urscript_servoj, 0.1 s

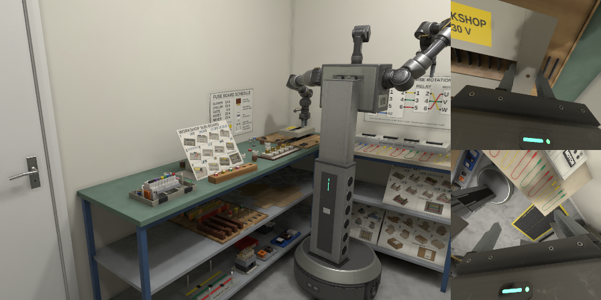R joints -30 147 62 115 -78 47 100, 419 -258 532, 0 0 -100, 90 -44 0, 110. L joints 76 64 -102 66 -64 4 9, 469 621 86, 1 0 -100, 99 10 1, 39. Torso joints 897. Base. Camera -1948 -987 635, 66 71 -25, 73 -69 -1
servoj([-0.5212, 2.5571, 1.0774, 2.0091, -1.3662, 0.8276, 1.7412]) # right
rq_move(0) # right
servoj([1.3253, 1.1187, -1.7870, 1.1480, -1.1210, 0.0734, 0.1639]) # left
rq_move(163) # left
set_torso([0.897])
set_base([0.000, 0.000, 0.0000])

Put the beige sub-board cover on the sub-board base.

servoj([-0.5206, 2.5567, 1.0769, 2.0084, -1.3669, 0.8279, 1.7397]) # right
servoj([1.4845, 1.1721, -1.8127, 1.2625, -1.2537, 0.0684, 0.2447]) # left
rq_move(255) # left
set_base([0.000, 0.000, 0.0003])
